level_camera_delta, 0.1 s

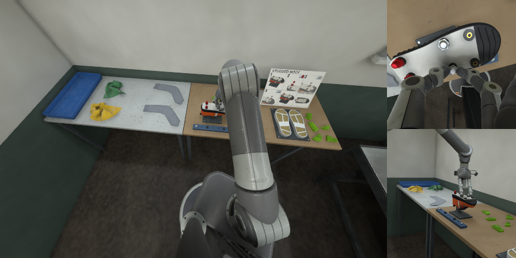R 199 753 614, 0 100 0, 89 0 -46, 13, tips 0 -16 176, 30 128 154, 0 20 176, -30 126 155. Camera 933, 0 87 50, 100 0 0

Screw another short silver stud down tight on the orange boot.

R503501499500552500487t500509496i500500500m500493498r500500500
